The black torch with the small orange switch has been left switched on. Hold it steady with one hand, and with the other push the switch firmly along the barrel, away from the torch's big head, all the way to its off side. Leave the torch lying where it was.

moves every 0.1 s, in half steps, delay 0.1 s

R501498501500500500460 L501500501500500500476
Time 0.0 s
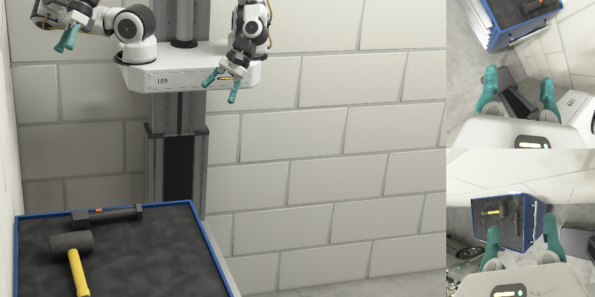C527 R406643659469578446453537580072e379641741 L507674672451580465416468544072e532575743

R508510491501496499460 L492504488499504499500
R516530474504488498460 L476514470493510496500
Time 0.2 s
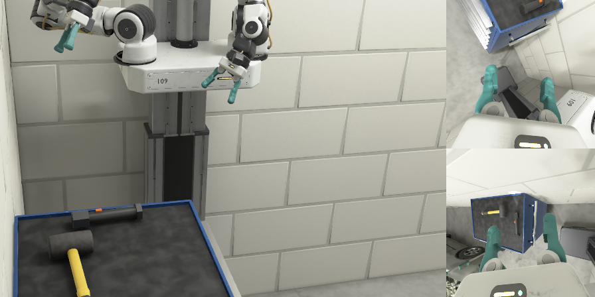C527 R406644659469578446452537580069e379641740 L506675672452580465416469545071e532575742

R524554452505478497460 L456524444488518492500
R530574433505472497460 L439534424485524490500
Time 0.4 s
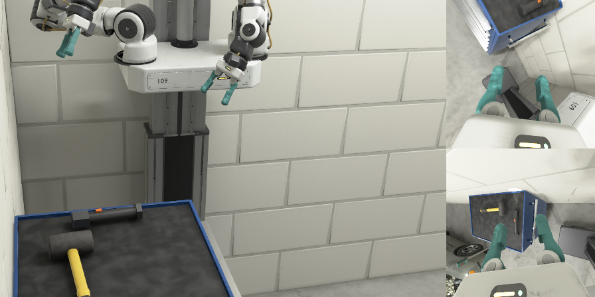C527 R408647656472579446449536578035e379641739 L504676669451580465417471548048e531575739

R534584426507468495468 L430540413484528488500
R537588426507466495500 L427544413482528490500
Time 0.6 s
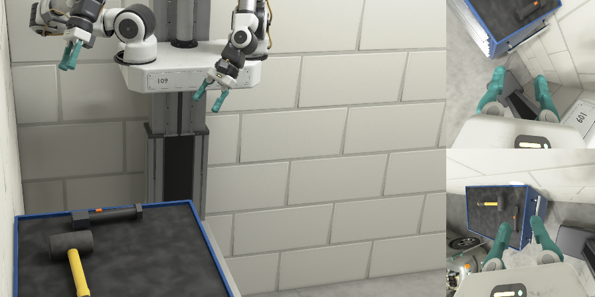C527 R410655649479581445442535574032e378644736 L497680661452581466421477557048e530577731

R536588430505464497500 L429546418481528488500
R537590434504464496500 L430546419481528488500
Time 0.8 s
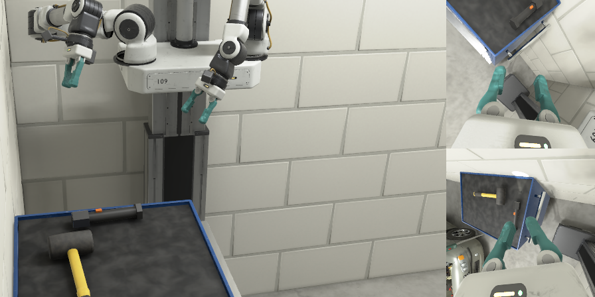C527 R414663642486583445435534568006e378647731 L490684652451581466426483565048e527581721

R536592436503464494500 L429548420481528488500
R535592437501466496500 L430552419481528488500
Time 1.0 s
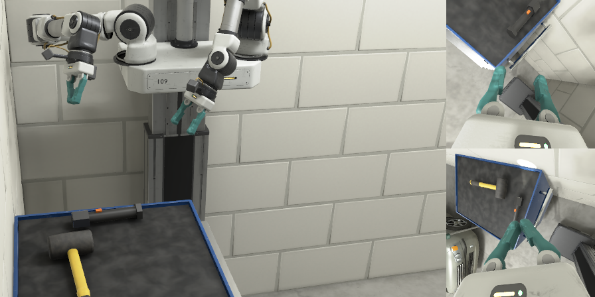C527 R417673635494584446427534560000e378650727 L483689644451581466432490573048e525586712

R533594439501466496500e511546461 L432556423481528488500
R534596441500464494500e515550462 L433560424481528488500
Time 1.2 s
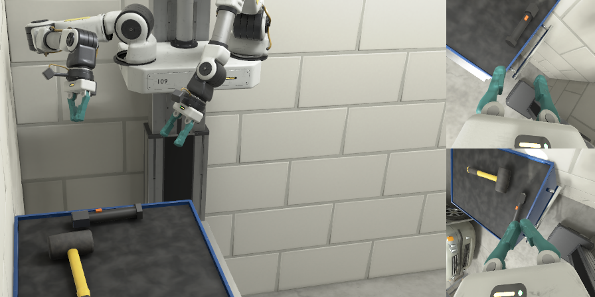C527 R420682628501584446422534552000e378654723 L476695636451581466439497579048e521593704

R532600446497464495500 L435566429480528490500
R531600450497466495500 L437574433480528490500
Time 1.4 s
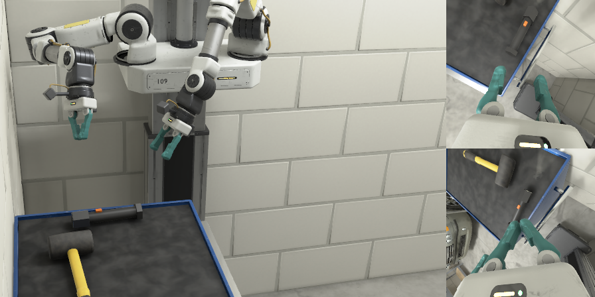C527 R423692622510584447417536542000e380658719 L469701628451581467447504585048e516601698

R527596457497468495500 L444576442481526488500
R523588465496470496500 L455574454482524490500
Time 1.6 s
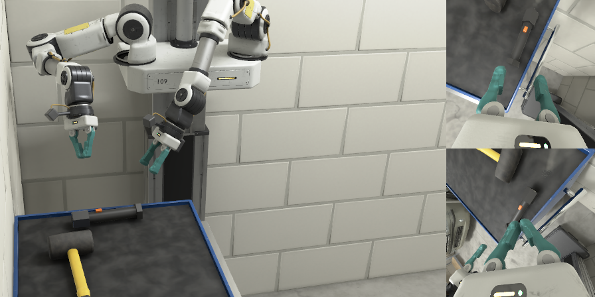C527 R426704616519584449413538530000e382664714 L462711620451581466458512590048e509615691

R517572475496476496500e517534481 L469564469485518492500
R513552485497482497500e515528486 L481550483488514495500
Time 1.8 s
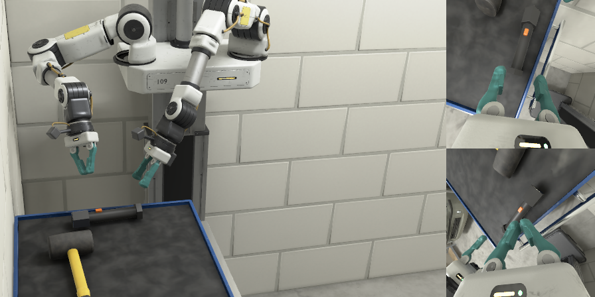C527 R428710613523583449411539523000e383666712 L459716617451581466464516592048e508620690

R508532494499490499500 L490530493
R504512498497496500500 L496512499496504499500
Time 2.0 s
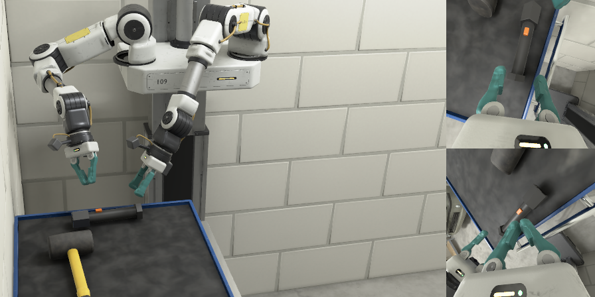C527 R429716612527582450410540518000e385669711 L457722615451580466468520593048e506628688

hold
hold
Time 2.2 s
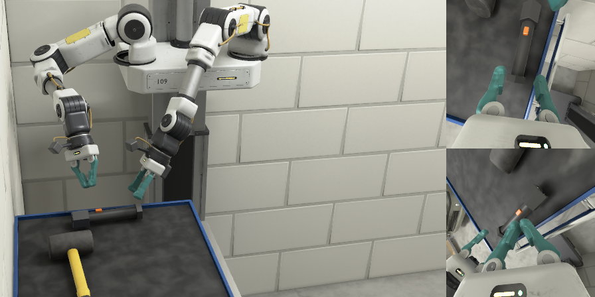C527 R429716612527582450410540517000e385669711 L456722615451580466469521593048e506629688

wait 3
R502496504 L503496505
R503494505
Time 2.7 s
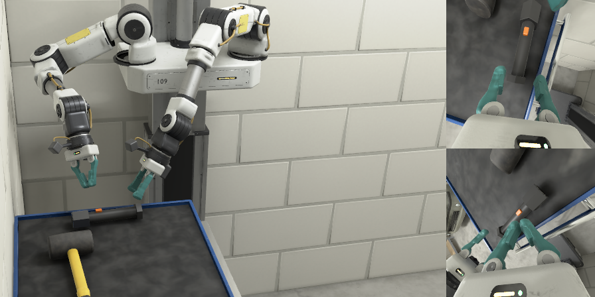C527 R429716612527582450410540517000e385669711 L456722615451580465469521593048e506629688

hold
hold
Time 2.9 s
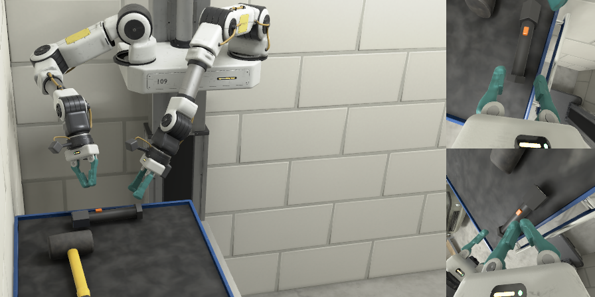C527 R429716612527582450410540517000e385669711 L457722616451580465469521593048e506628688

R501498501 L503498503
hold
R506508487 L496514496
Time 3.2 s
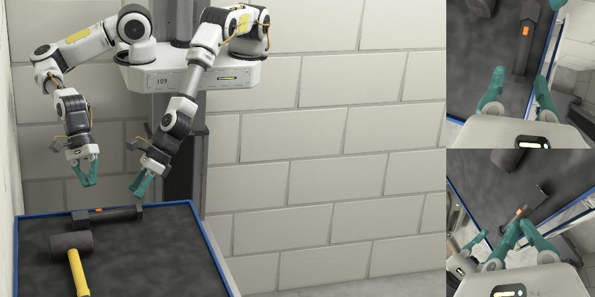C527 R429716612527582450410540517000e385669711 L457722616451580465469521593048e506628688

R514522467500498500500 L482540487
R519534455 L472556480
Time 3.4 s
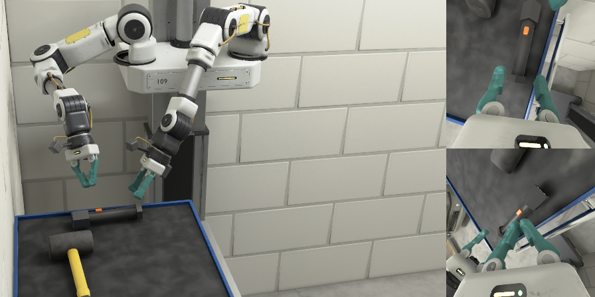C527 R429716611527582450410540517000e385669710 L456723615451580465469521593048e506630688

R516536458 L473554479500498500500
R510530471 L479540484
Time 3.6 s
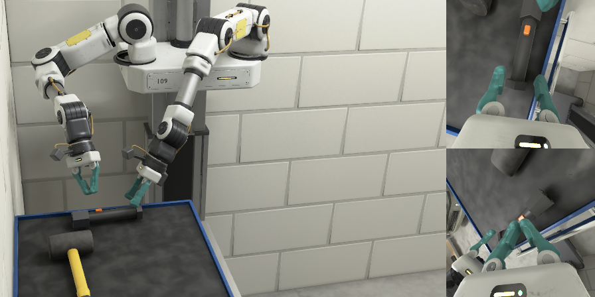C527 R431720606528582450410540516000e387670705 L454728613451580466469521593048e503638688

R506522487 L485526492
R504512498 L491512498499500501500
